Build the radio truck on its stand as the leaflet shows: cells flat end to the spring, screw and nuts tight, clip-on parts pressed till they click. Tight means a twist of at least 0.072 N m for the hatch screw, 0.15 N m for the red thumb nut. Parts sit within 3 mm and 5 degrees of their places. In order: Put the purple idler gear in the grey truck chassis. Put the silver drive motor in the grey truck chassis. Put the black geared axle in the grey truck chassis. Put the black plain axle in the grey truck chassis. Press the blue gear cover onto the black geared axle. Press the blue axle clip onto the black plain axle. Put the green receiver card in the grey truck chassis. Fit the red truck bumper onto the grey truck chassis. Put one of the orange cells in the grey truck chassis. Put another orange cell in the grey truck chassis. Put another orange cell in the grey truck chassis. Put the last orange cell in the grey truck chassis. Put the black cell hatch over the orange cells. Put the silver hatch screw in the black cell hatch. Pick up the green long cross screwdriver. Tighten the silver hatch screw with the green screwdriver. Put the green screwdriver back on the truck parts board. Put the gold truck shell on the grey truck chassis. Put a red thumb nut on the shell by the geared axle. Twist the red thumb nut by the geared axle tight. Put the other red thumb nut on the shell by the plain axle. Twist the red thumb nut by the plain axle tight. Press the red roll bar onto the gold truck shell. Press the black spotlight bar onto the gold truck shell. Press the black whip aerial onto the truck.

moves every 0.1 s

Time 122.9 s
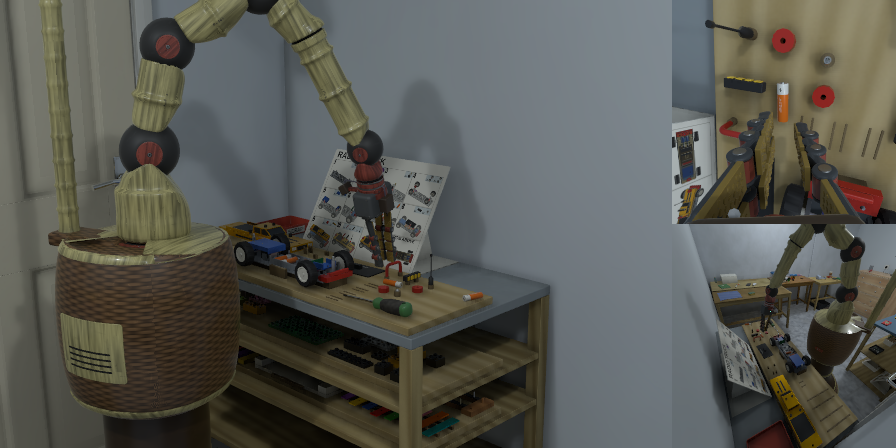C514 R528653766516597521438526426020e460498741

R504512496
R500503500
R499499500500500499500
hold
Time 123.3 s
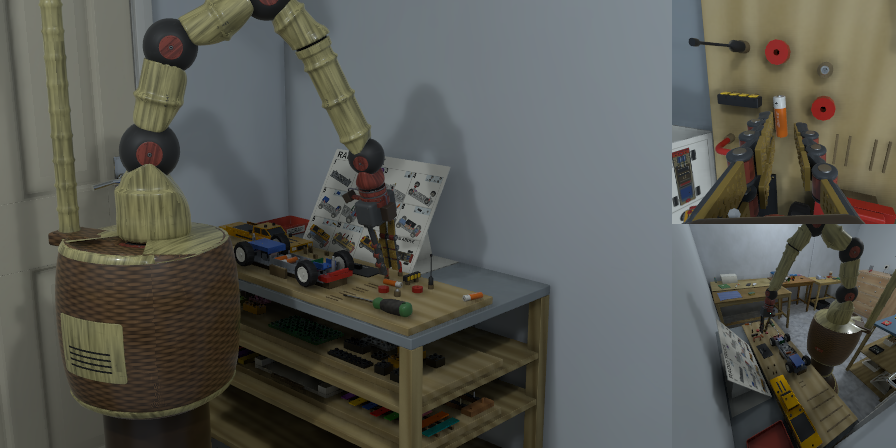C514 R529657765518596520436526428020e462501741

R499499499
R500499500
R500504501
R501509502500499500500
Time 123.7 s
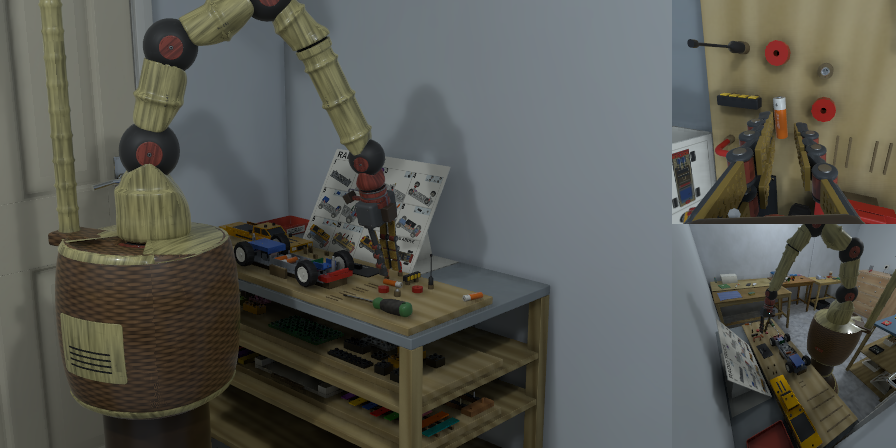C514 R529658765518596520436527428020e463501741

R502513503500498500500
R503514503
R502512502
R501509502
